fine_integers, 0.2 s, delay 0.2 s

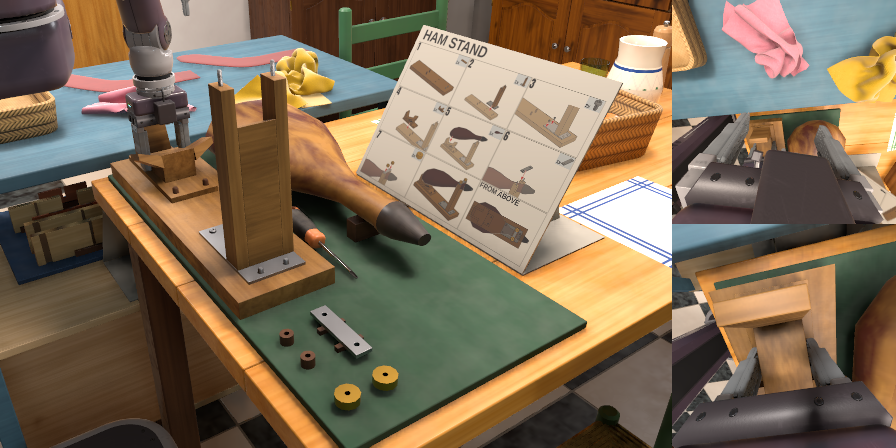R 319 157 825, -1 -1 -100, 100 0 -1, 62. L 413 365 1037, 0 0 -100, 96 -28 0, 94. Base. Camera -22 -930 1310, 47 73 -50, 84 -55 -1
31891,15741,82453,22151,22246,-279,6171,41333,36508,103665,-25071,-18903,-13,9375,0,0,0

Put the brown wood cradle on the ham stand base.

31927,15744,82462,22152,22246,-295,7970,41320,36484,103695,-25064,-18897,-29,9375,3,-7,-2
